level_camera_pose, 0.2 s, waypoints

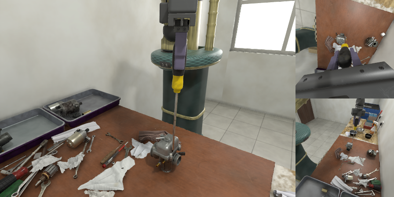R 68 85 383, -2 100 1, -21 0 -98, 33. Camera 437, -1 41 91, 100 3 0
R517521346498600501479500402033

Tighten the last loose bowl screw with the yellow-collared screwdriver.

R517521346498600500524501403023
